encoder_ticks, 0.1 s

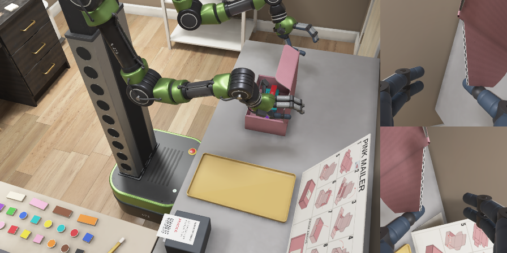R joints -1 9 102 19 -90 -4, 670 -137 204, 85 30 -43, 49 -16 86, 54, tips 0 -36 145, 12 36 147, -12 36 147. L joints 11 9 103 22 -93 -12, 662 232 204, 86 -26 -43, -48 -18 -86, 55, tips 0 36 145, 12 -36 147, -12 -36 146. Torso joints 694. Base. Camera 715 -1003 1096, -29 60 -75, 93 35 -9
2041,2156,3209,2267,1021,2004,54,0,-36,145,12,36,147,-12,36,147,2174,2149,3217,2300,985,1916,55,0,36,145,12,-36,147,-12,-36,146,694,0,0,2048

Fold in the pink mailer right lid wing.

2007,2117,3270,2240,1001,2075,63,0,-42,145,12,40,147,-12,40,147,2146,2105,3284,2276,967,1982,63,0,42,145,12,-40,147,-12,-40,146,694,0,0,2048
